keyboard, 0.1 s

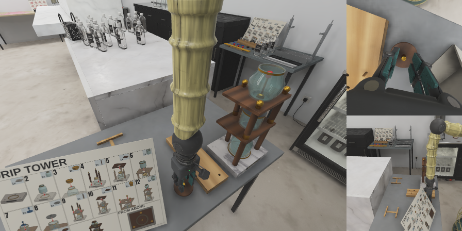R 38 569 306, 0 100 1, -83 0 -56, 34. Camera 1382, 0 64 77, 100 0 0

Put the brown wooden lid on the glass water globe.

> f5 w1
